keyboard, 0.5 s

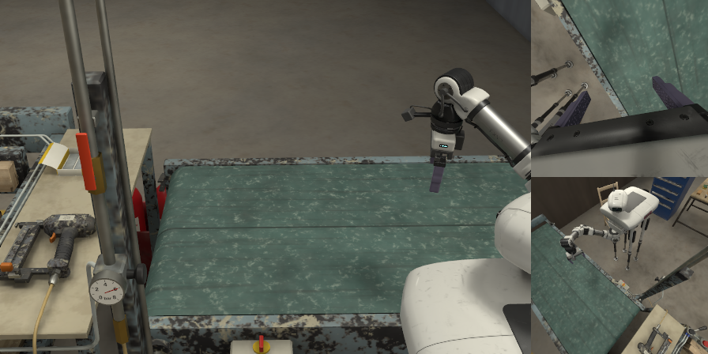R 388 767 1290, -4 100 6, 22 -5 97, 110. Camera 1117, 0 52 86, 100 1 0

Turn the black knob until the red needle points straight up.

> r46
